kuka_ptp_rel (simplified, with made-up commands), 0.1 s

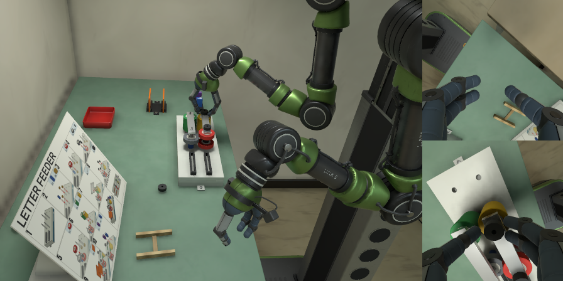R joints 31 -15 130 8 -74 169, 375 -382 134, 1 0 -100, -94 34 -1, 33, tips 0 -25 145, 12 25 146, -12 25 147. L joints -1 -20 141 -21 -86 -151, 358 258 178, 0 0 -100, 83 55 0, 34, tips 0 26 146, 12 -25 146, -12 -25 147. Torso joints 681. Base. Camera 513 773 773, -13 -82 -55, -99 9 9

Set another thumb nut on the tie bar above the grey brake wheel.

R: PTP_REL {A1 2.16, A2 0.56, A3 -0.36, A4 7.12, A5 -2.22, A6 -10.22}
L: GRIP(33.7)
